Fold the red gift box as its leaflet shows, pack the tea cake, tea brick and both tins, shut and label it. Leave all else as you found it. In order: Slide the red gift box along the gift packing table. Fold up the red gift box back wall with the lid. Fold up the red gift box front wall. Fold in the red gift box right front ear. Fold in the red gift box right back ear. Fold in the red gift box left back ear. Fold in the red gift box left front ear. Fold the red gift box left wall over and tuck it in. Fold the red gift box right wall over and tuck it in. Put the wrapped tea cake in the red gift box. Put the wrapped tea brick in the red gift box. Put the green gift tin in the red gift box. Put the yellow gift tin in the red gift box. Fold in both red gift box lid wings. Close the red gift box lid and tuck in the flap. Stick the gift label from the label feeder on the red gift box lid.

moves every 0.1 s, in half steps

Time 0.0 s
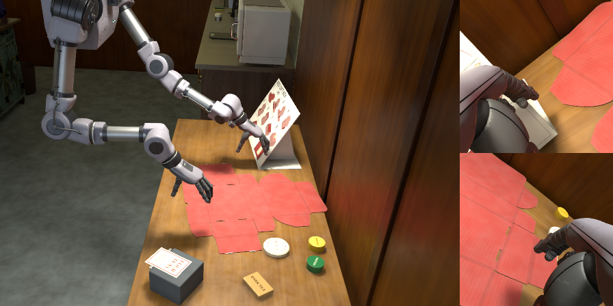C529 R476710554500600500600500499096t515488623i526605624m505606625r484606622l460602603e372655564 L532723656500600500400500501096t515512623i526395624m505394625r484394622l460398603e436639667

hold
R508500505500496500500 L494502506497502498500
R523498517501492498500 L488506511495506497500
R523498520501492498500 L491506511
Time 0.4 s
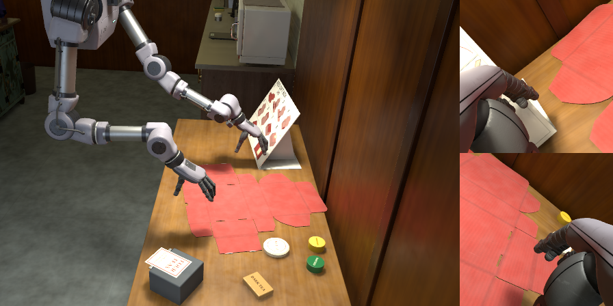C529 R479710556501600500600499502096t515488623i526605624m505606625r484606622l460602603e374656565 L530723658501600498400501504096t515512623i526395624m505394625r484394622l460398603e434641668

R512500510
hold
hold
hold
Lt507496501i500497499m500499500
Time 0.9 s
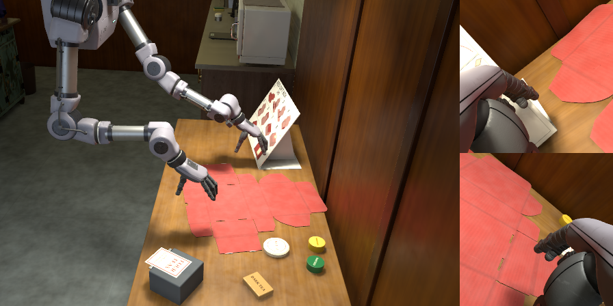C529 R479710556501600500600499503096t515488623i526605624m505606625r484606622l460602603e375656566 L531723658501600498400501504096t515512623i526395624m505394625r484394622l460398603e433641668

L500500500t537474501i501491496m500491499r500496499
Lt558443487i503475486m500478495r499486495l499495497
Lt550418467i504468477m500461483r497472485l498490493
Lt510412453i504470475m500465479r497469480l496483486
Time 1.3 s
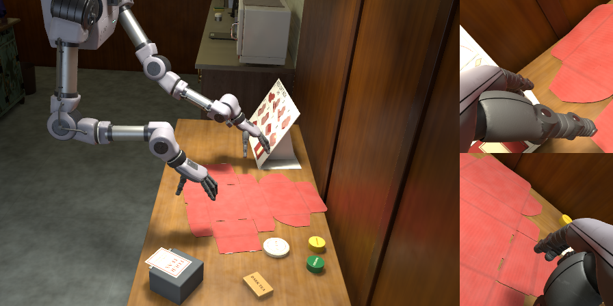C529 R479710556501600500600499503096t515488623i526605624m505606625r484606622l460602603e375656566 L531723658501600498400501504074t574460612i528373613m505370620r482379616l459393600e433641668

Lt485438464i502485485m500478483l496484484
Li501496496m500496497r499491492l498493493
Lt487490496i500499499m500501502
Lt493502505i499507507m500533520r501512509l500499498
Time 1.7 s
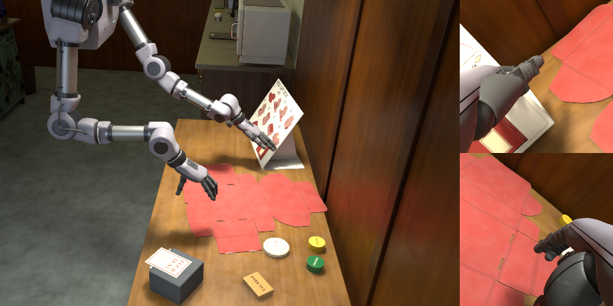C529 R479710556501600500600499503096t515488623i526605624m505606625r484606622l460602603e375656566 L531723658501600498400501504028t560399576i530360601m505351607r480358601l457382590e433641668

Lt491511513i498518514m500585511r506560520l505525514
Lt485518516i497524517m500603469r509598492l514566506
Lt479518512i498516510m500571441r507586450l516580472
Lt483515509i499510505m500525450r503543439l510553449
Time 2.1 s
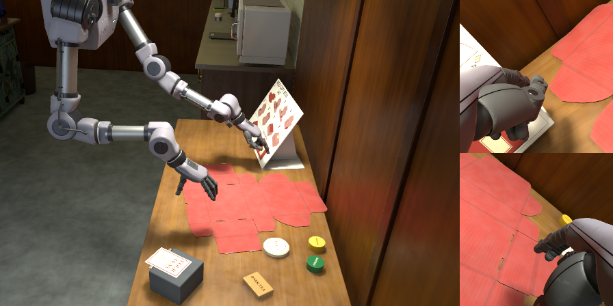C529 R479710556501600500600499503096t515488623i526605624m505606625r484606622l460602603e375656566 L531723658501600498400501504000t544414592i527382618m505458587r489456596l471448596e433641668

Lt490506501i499508504r500507463
Lt497503501m500500493
Lt498501499
Rt507504501i500503499m500501500 Lr500500499
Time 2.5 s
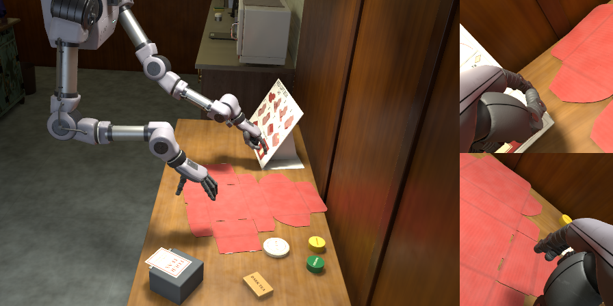C529 R479710556501600500600499503096t515488623i526605624m505606625r484606622l460602603e375656566 L531723658501600498400501504000t534421594i527389621m505460566r489463559l473464555e433641668

Rt537527501i501509496m500509499r500504499 Lm500500499
Rt558557487i503525486m500522495r499514495l499505497
Rt550582467i504532477m500539482r497528485l498510493
Rt510588453i504530475m500535479r497531480l496517486
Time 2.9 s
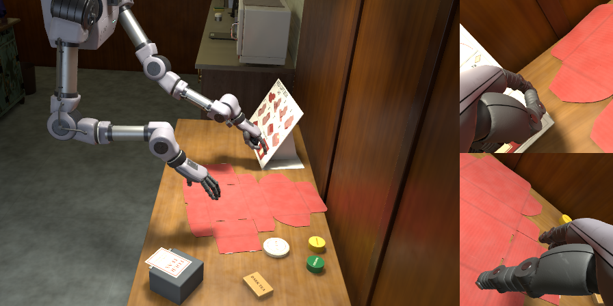C529 R479710556501600500600499503074t574540612i528627613m505630620r482621616l459607600e375656566 L531723658501600498400501504000t533422594i526390622m505460564r489463559l473464554e433641668

Rt485561464i502515485m500522484l496516484
Ri500504496m500507493r499509492l498507493
Rt488509496i500501499m500499501
Rt494498506i499493507m500469519r501488510l500501498
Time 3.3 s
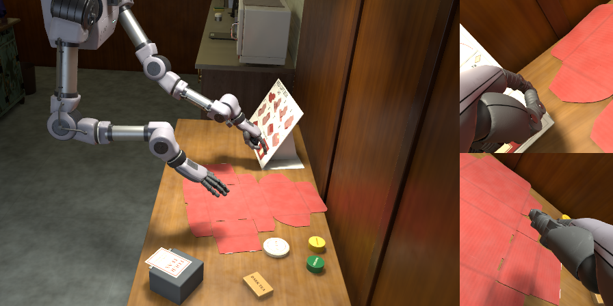C529 R479710556501600500600499503030t560600576i530640601m505651604r480642601l457618590e375656566 L531723658501600498400501504000t533422594i526390622m505460564r489463559l473464554e433641668

Rt491489513i498482514m500415514r506440520l505475514
Rt483483516i497476517m500395471r509402491l514434506
Rt477482512i498484510m500425444r507414449l516420472
Rt484489506i499489505r503457439l510447449
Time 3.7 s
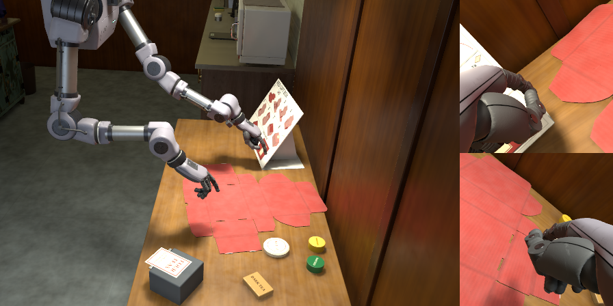C529 R479710556501600500600499503000t543585593i527618618m505542588r489544595l471552596e375656566 L531723658501600498400501504000t533422594i526390622m505460564r489463559l473464554e433641668

Rt491494502i499492504
Rt497496502m500500493
Rt498498502m500501495
Rt499499501 L498500503
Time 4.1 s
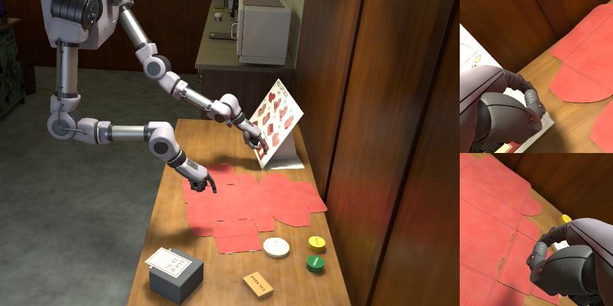C529 R479710556501600500600499503000t533578595i526610621m505540566r489537559l473536555e375656566 L531723658501600498400501504000t533422594i526390622m505460564r489463559l473464554e433641668

Rt499500499 L496500510 B501499497
L494500517500498500500 B502498495
L495500523500496500500 B502497492
L492500531500494500500 B503496490
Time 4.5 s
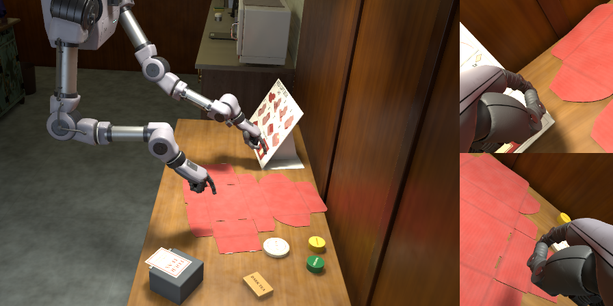C529 R479710555501600500600499502000t533578595i526610622m505540564r489537559l473536554e375656565 L530723658501600498400501504000t533422594i526390622m505460564r489463559l473464554e432643668

L487500539500494500500 B504494487
L485500545500494500500 B505493485
L484500547500494500500 B505493483
L483500553500492500500 B505493481
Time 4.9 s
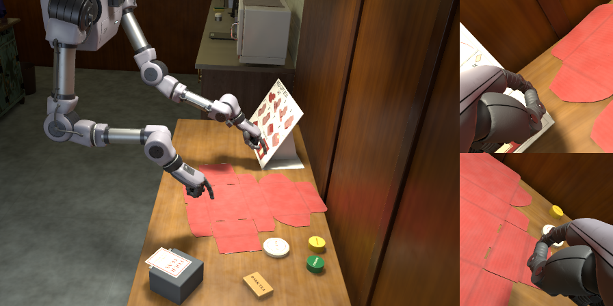C529 R477710548501600500600499498000t533578594i526610622m505540564r489537559l473536554e374656563 L530723658501600497400501504000t533422594i526390622m505460564r489463559l473464554e431647667

L480500561500492500500 B506492479
L480500561500492500500 B506491479
L479500567500492500500 B507491478
L477500569500490500500 B507490477
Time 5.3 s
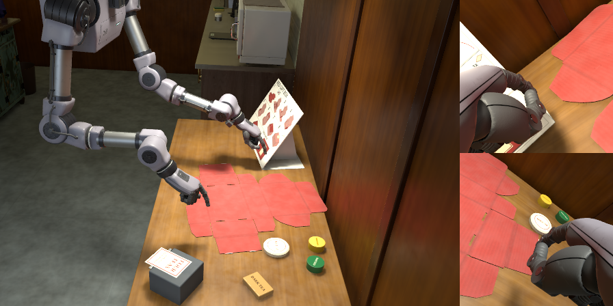C529 R474710537501600500600499491000t533578594i526610622m505540564r489537559l473536554e372656560 L530723658502600497400502504000t533422594i526390622m505460564r489463559l473464554e429651666

L479500570500490500500 B507490476
L479500567500490500500 B507490476
L477500569500490500500 B507491476
L477502569500492500500 B507491477
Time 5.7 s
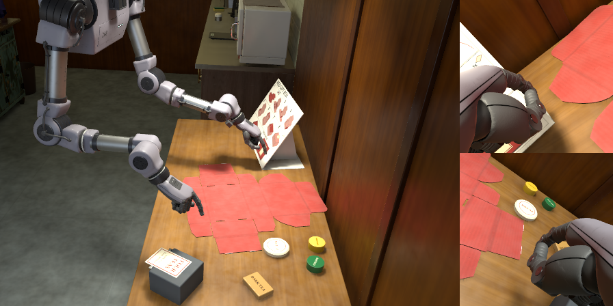C529 R469710527501600500599499484000t533578594i526610622m505540564r489537559l473536554e369656556 L530723658502600497400502503000t533422594i526390622m505460564r489463559l473464554e428654667

L480500565502492501500 B507491478
L480500561502492501500 B506491479
L481500556500492500500 B506492480
L481502556500492500500 B505492481
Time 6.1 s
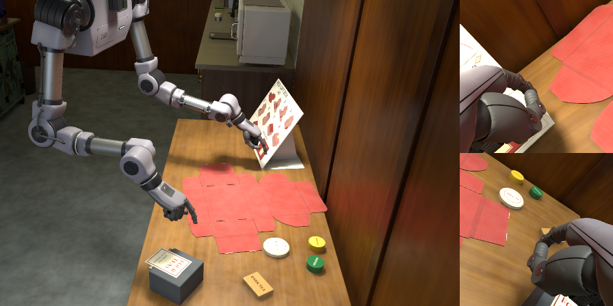C529 R465710517501600500598499478000t533578594i526610622m505540564r489537559l473536554e366656553 L530723658501600498400502504000t533422594i526390622m505460564r489463559l473464554e427656669

L486500548500494500500 B505493483
L489500540499494502500 B504494485
L489500536500494500500 B504495488
L491500530500496500500 B503496490
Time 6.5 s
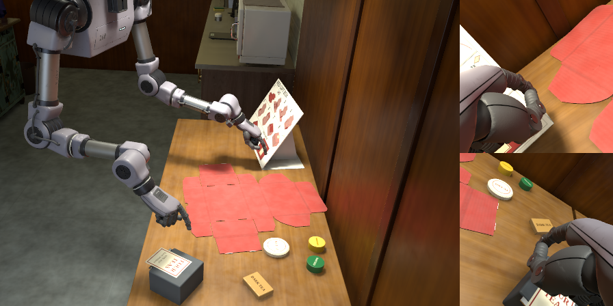C529 R461710511501600500596499474000t533578594i526610622m505540564r489537559l473536554e364656551 L531723658501600497400501504000t533422594i526390622m505460564r489463559l473464554e427657670

L493500522500498500500 B502497493
L498500515500498500500 B501498495
L497500508
hold
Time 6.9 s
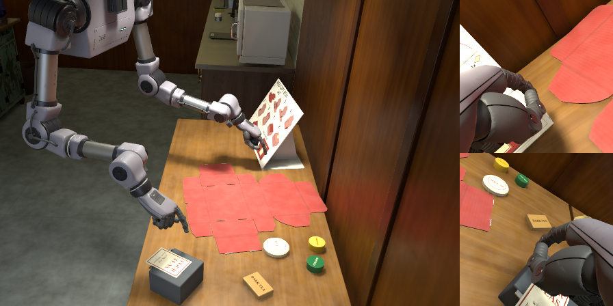C529 R460710508501600500596499472000t533578594i526610622m505540564r489537559l473536554e364656550 L530723658501600497400501504000t533422594i526390622m505460564r489463559l473464554e427657671

hold
hold
hold
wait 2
R500498500e498508499 L500498500e498510503
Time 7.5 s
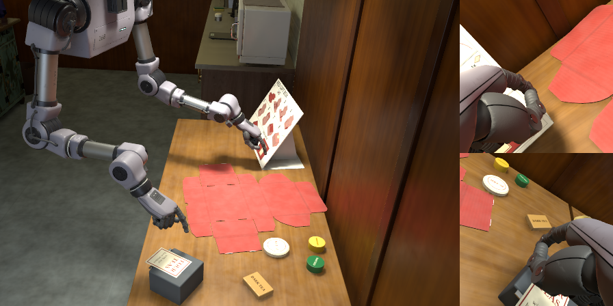C529 R460710509501600500596499472000t533578594i526610622m505540564r489537559l473536554e364656550 L530723658501600497400501504000t533422594i526390622m505460564r489463559l473464554e427657671

Re498516496 Le495518504
Re496524495 Le494526506
Re497528493 Le494530506
Re495534492 Le494536506
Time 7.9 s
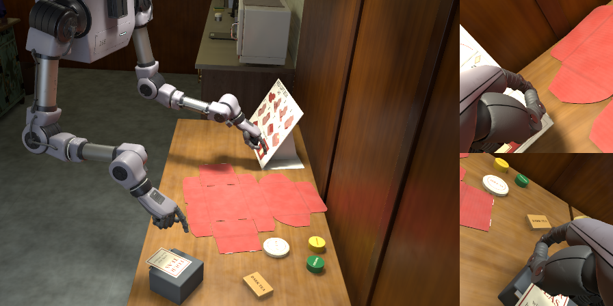C529 R460710508501600500596499472000t533578594i526610622m505540564r489537559l473536554e363660549 L530723658501600497400502504000t533422594i526390622m505460564r489463559l473464554e426662672

Re496536491 Le496538507
Re496538491 Le496540507
Re498540489 Le498542506
Re499540487 Le498542506
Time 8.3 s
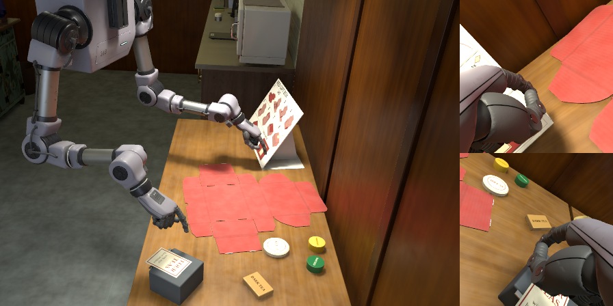C529 R460710509501600500596499472000t533578594i526610622m505540564r489537559l473536554e362668547 L530723658501600497400502504000t533422594i526390622m505460564r489463559l473464554e425670673

Re500538488 Le501540506
Re500536488 Le501536506
Re502530489 Le502532504
R500502500e501526491 L500502500e502526504
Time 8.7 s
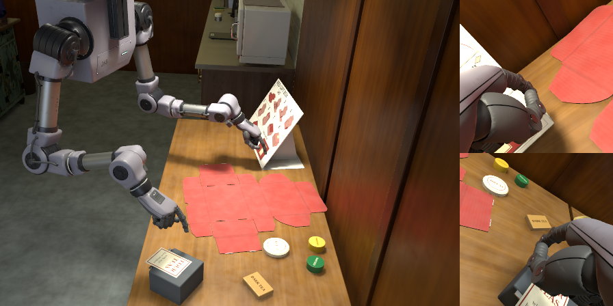C529 R460710509501600500596499472000t533578594i526610622m505540564r489537559l473536554e362676545 L530723658501600497400501504000t533422594i526390622m505460564r489463559l473464554e425678674

Re502518494 Le502520501
hold
hold
hold
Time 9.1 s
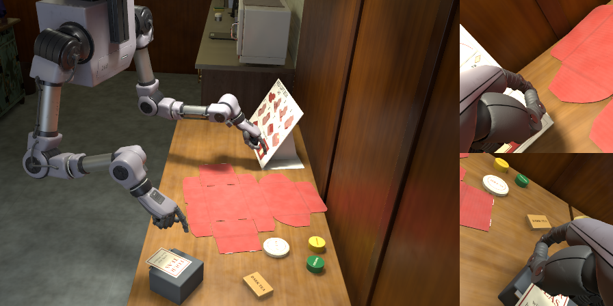C529 R460710509501600500596499472000t533578594i526610622m505540564r489537559l473536554e363678544 L530723658501600497400501504000t533422594i526390622m505460564r489463559l473464554e426681675

hold
hold
R516506505501494498500 L499502502500506500500
R535510513501488498500 L496502502498514499500
R561516523500480496500 L494502506498522499500
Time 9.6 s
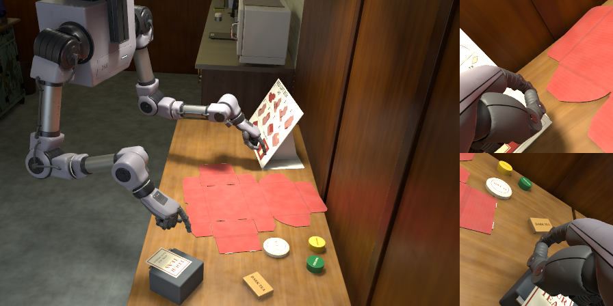C529 R463711510501600501597499476000t533578594i526610622m505540564r489537559l473536554e366679545 L530724658501600497400502509000t533422594i526390622m505460564r489463559l473464554e425680676

R582522531502472494500 L493504507499530497500
R592526535503468492500 L491504506498534496500
R593524536503468492500 L490504505497536498500
R592522538502468494500 L488504507497536498500
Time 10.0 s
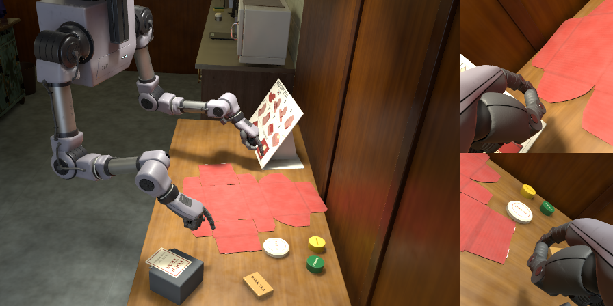C529 R482716517506600503600494498000t533578594i526610622m505540564r489537559l473536554e384681550 L528724659502600495405504532000t533422594i526390622m505460564r489463559l473464554e425679685

R591522539502468494500 L487504509498536496500
R591522539501468491500 L487504509498536496500
R593522540501468491500 L486504507497536498500
R590518541500468493500 L486502507497534498500
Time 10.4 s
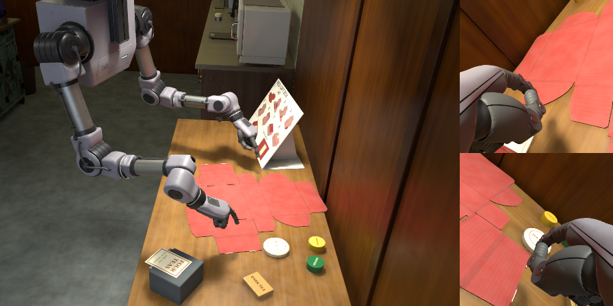C529 R502721526510599506597489522000t533578594i526610622m505540564r489537559l473536554e403678552 L525725660504600493417507556000t533422594i526390622m505460564r489463559l473464554e425676695

R591518544500468493500 L485502509496534495500
R590516545498468492500 L485500509496536495500
R584514544499470490500 L482502510496536495500
R566510535500476493500 L482502510496534495500
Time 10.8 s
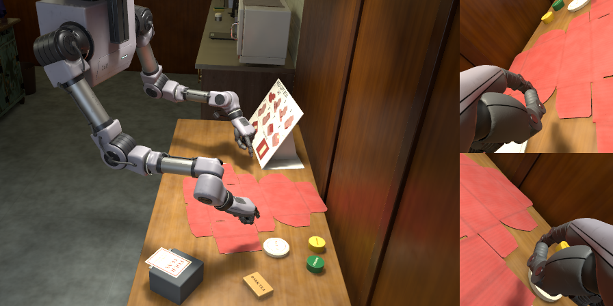C529 R521725535514599508588484544000t533578594i526610622m505540564r489537559l473536554e422670552 L522725662505599490435511575000t533422594i526390622m505460564r489463559l473464554e427672704

R544506524500482496500 L479502510496534495500
R520504513 L480500513496536495500
L482500513496534495500
L484500511495526497500
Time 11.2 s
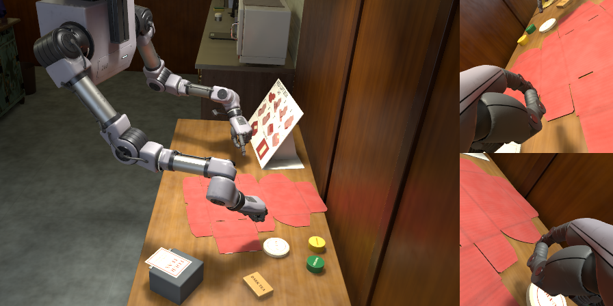C529 R527725539515598509584483551000t533578594i526610622m505540564r489537559l473536554e429665551 L518726664507599486456515589000t533422594i526390622m505460564r489463559l473464554e429667712

L488498507497518498500
hold
hold
hold
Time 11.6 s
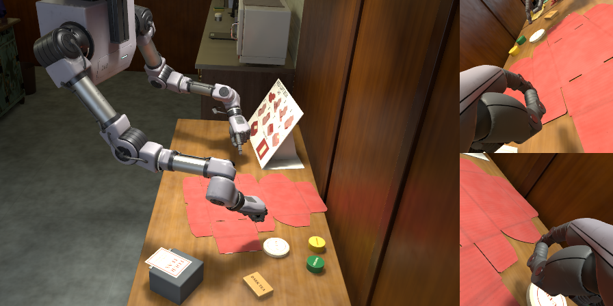C529 R527725539515598509584482551000t533578594i526610622m505540564r489537559l473536554e429666551 L517725665507599484464517592000t533422594i526390622m505460564r489463559l473464554e430666714

R499520502500504500500 L500522500
R498542503500510500500 L500544500
R494562506500514500500 L500562500
R493572507500516500500 L500572500
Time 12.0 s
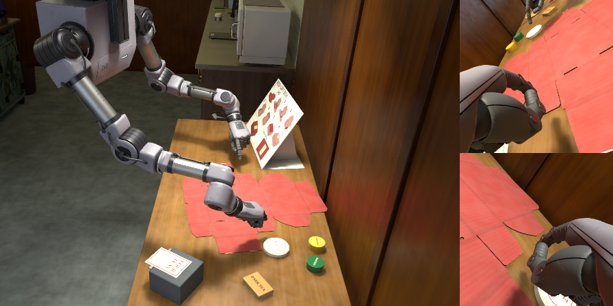C529 R526733539515598508587483546000t533578594i526610622m505540564r489537559l473536554e428666552 L517733665506599484464517592000t533422594i526390622m505460564r489463559l473464554e431668709

R495568508498514499500 L501566498
R497556505498510499500 L501556498
R499538502 L502538501
R500524500500502500500e510496495 L500526500500500500500
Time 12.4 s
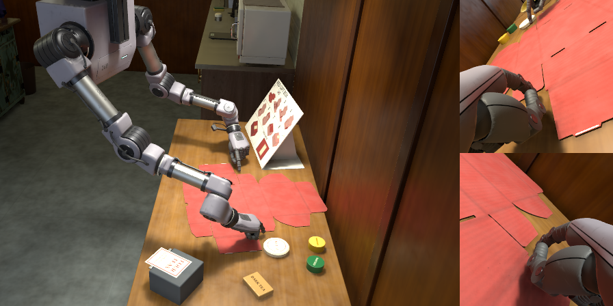C529 R525745540516598507590483539000t533578594i526610622m505540564r489537559l473536554e431664551 L517745665506598484464517592000t533422594i526390622m505460564r489463559l473464554e433672702

R500510500 L500512500
hold
R500500500
hold
R498500499 L498500499
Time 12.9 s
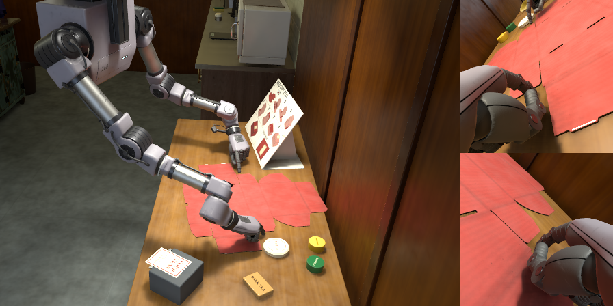C529 R525747540516598507590482539000t533578594i526610622m505540564r489537559l473536554e431664551 L517747665506598484464517592000t533422594i526390621m505460564r489463559l473464554e433672702

R490500508 L494500491
R480500513 L486500484
R470502509 L478500486
R465502503500498500500 L473500494
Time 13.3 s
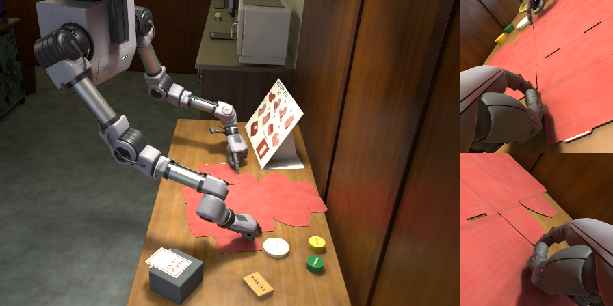C529 R522747542516598507590483539000t533578594i526610621m505540564r489537559l473536554e426668554 L514747663506598484464517592000t533422594i526390621m505460564r489463559l473464554e431673701

R458500499 L468500501
R451500499500496500500 L465500503
R443502499 L457502504
R442502498500496500500 L456502503
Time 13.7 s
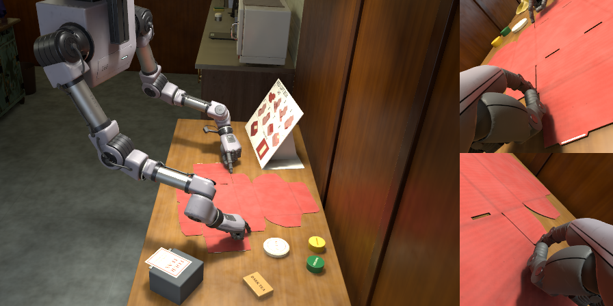C529 R512747542516598507590482541000t533578594i526611621m505540564r489537559l473536554e415675556 L507747663506599484464517592000t533422594i526390621m505460564r489463559l473464554e424672705

R437502498500496500500 L453500503
R433502497500496500500 L451500502
R430502498502496501500i500499500 L447502502
R430502498502496501500 L446502503
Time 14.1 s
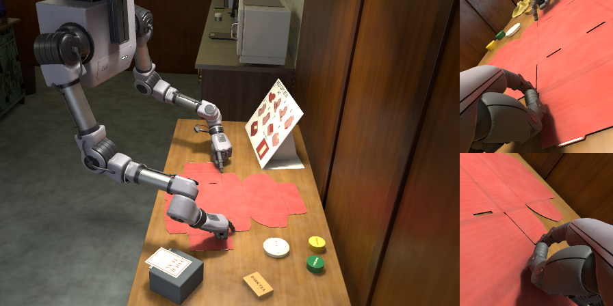C529 R500747541516598507589482543000t533578594i527611621m505540564r489537559l473536554e401679558 L498747663506599484464517592000t533422594i526390621m505460564r489463559l473464554e415671709

R427502499500496500500 L446500503
R425500499500494500500 L446500503i500501500
R426500500 L444502502
R430502498499496502500i500499500 L447502502
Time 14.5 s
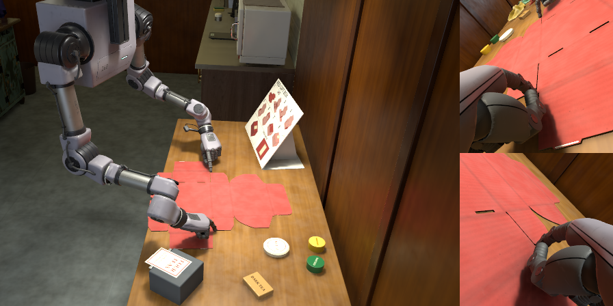C529 R482747541516598508587482546000t533578594i526610621m505540564r489537559l473536554e386682558 L485747664506599484464517592000t533422594i526390621m505460564r489463559l473464554e406668713

R430502498500496500500 L450500501
R432502499502496501500 L450500501
R435502498502496501500i500498501 L450500501
R439500499500496500500 L454500501
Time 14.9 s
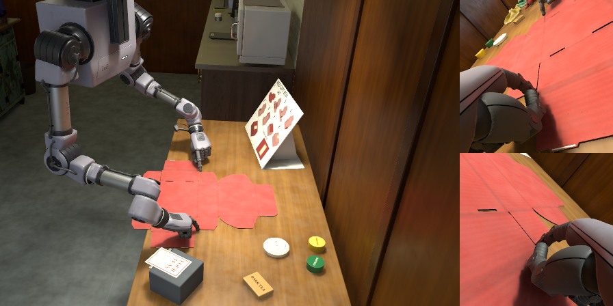C529 R470747541515598509586482548000t533578594i527611621m505540564r489537559l473536554e372682556 L476747664506598484464517592000t533422594i526390621m505460564r489463559l473464554e397664716

R445500501500496500500 L461500501
R450502501500496500500 L464502501
R455502500 L467502500
R463500498499498502500 L473500502
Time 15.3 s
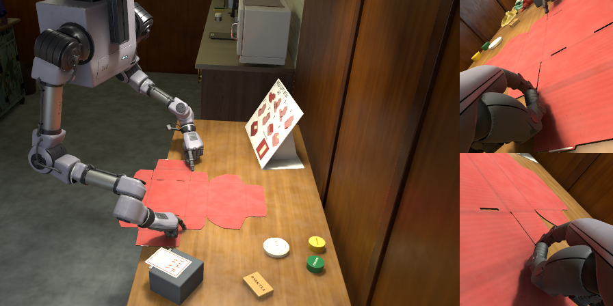C529 R457747541516598509585482550000t533578594i526610621m505540564r489537559l473536554e361680555 L466747664506598484464517592000t533422594i526390621m505460564r489463559l473464554e392661717

R482498495 L488498504
R498494492 L502494508
R509476489 L511476509
R512454489 L511454509
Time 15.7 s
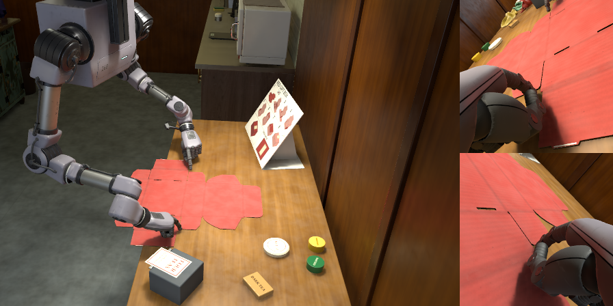C529 R455745539515599509584483551000t533578594i526609622m505540564r489537559l473536554e359679553 L466745666506598484464517592000t533422594i526390621m505460564r489463559l473464554e391659720

R509432494i500501500 L506430509
R501422498 L502422504
R499444502 L500444500
R500480500
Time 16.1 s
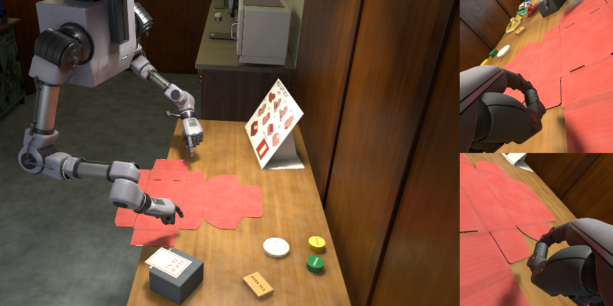C529 R456731539515599508584483551000t533578594i526610622m505540564r489537559l473536554e356678551 L466731667506599484464517592000t533422594i526390621m505460564r489463559l473464554e394648731

hold
hold
L500500500i500499500
Lt505498500i501494497m500501505r500500501
Lt515491497i501487493m500496534r501503516l500501506
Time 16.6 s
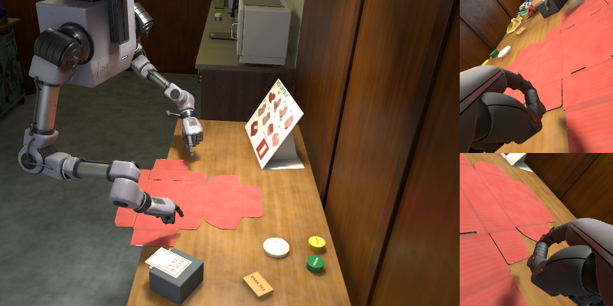C529 R456731538515599509584483551000t533578594i526610622m505540564r489537559l473536554e356678551 L466731667506599484464517592000t534422594i527389621m505460565r489463559l473464554e394648731

Lt520484491i503476484m500454561r499480553l499494532
Lt517479484i503474481m500395538r494426557l492456549
Lt508482483i502483485m500392502r491394521l483418527
Lt498488488i501491491m500432476r492414487l484424501
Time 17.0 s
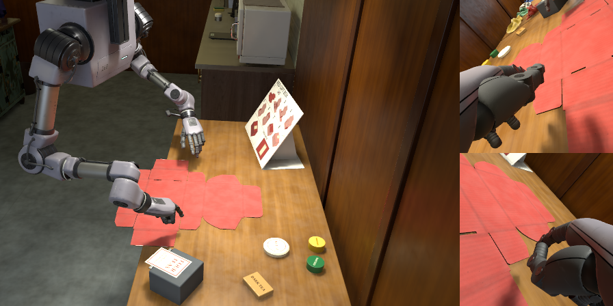C529 R456731538515599509584483551000t533578594i526610622m505540564r489537559l473536554e356678551 L466731667506599484464517592013t557404583i530362603m505388627r486421622l470443600e394648731

Lt498495495m500479483r496460478l491459485
Li500498497m500495494r499489490l497486488
Lt501500499r500496496l499494493
Rt505502500i501506497m500499505r500500501 Lt502500499
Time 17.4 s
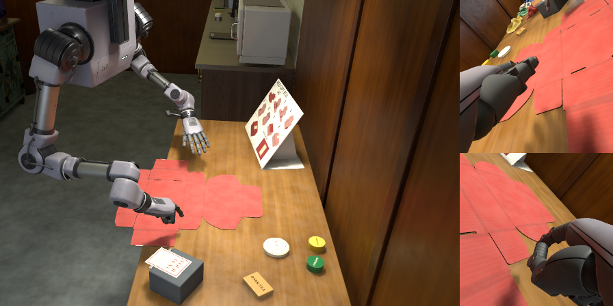C529 R456731538515599509584483551000t533578594i526610622m505540564r489537559l473536554e356678551 L466731667506598484464517592029t555396575i530358597m505347603r480357599l456380587e394648731

Rt514509497i502515492m500504534r501498516l500499506 Lt500500499
Rt520516491i503526482m500546561r499520552l499506532
Rt517520483i503526479m500605538r494574557l492544549 Lt499500500
Rt512516483m500602507r491606521l483582527
